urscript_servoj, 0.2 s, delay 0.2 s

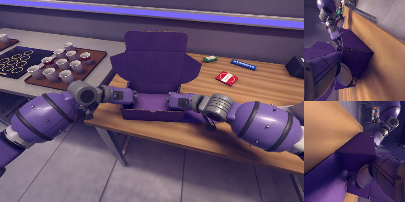R joints 72 50 -66 106 37 -25 -43, 573 -103 26, 80 -2 -60, 2 100 -1, 0, tips 17 37 122, 22 52 125, 7 47 125, -12 45 120. L joints 65 42 -47 99 66 -44 -71, 577 110 21, 65 -3 -76, 4 100 0, 7, tips 13 -35 124, 21 -57 125, 4 -59 124, -13 -58 121. Torso joints 378. Base. Head 0 49. Camera 176 0 474, 65 0 -76, 0 -100 0
servoj([1.2488, 0.8656, -1.1491, 1.8539, 0.6464, -0.4301, -0.7434]) # right
rq_move(255) # right
set_thumb([0.017, 0.037, 0.122]) # right
set_index([0.022, 0.052, 0.125]) # right
set_middle([0.007, 0.047, 0.125]) # right
set_ring([-0.012, 0.045, 0.120]) # right
servoj([1.1375, 0.7338, -0.8162, 1.7280, 1.1533, -0.7632, -1.2461]) # left
rq_move(236) # left
set_thumb([0.013, -0.035, 0.124]) # left
set_index([0.021, -0.057, 0.125]) # left
set_middle([0.004, -0.059, 0.124]) # left
set_ring([-0.013, -0.058, 0.121]) # left
set_torso([0.378])
set_base([0.000, 0.000, 0.0000])
set_head([0.0011, 0.8600])

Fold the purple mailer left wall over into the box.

servoj([1.3708, 0.9303, -1.1971, 1.8748, 0.8509, -0.4755, -0.7756]) # right
rq_move(243) # right
set_thumb([0.017, 0.032, 0.122]) # right
set_index([0.020, 0.057, 0.125]) # right
set_middle([0.006, 0.054, 0.125]) # right
set_ring([-0.012, 0.052, 0.121]) # right
servoj([1.1118, 0.7336, -0.8215, 1.7126, 1.1534, -0.7161, -1.2951]) # left
rq_move(255) # left
set_thumb([0.016, -0.042, 0.122]) # left
set_index([0.020, -0.054, 0.123]) # left
set_middle([0.004, -0.058, 0.124]) # left
set_ring([-0.012, -0.057, 0.121]) # left
set_head([0.0028, 0.8600])
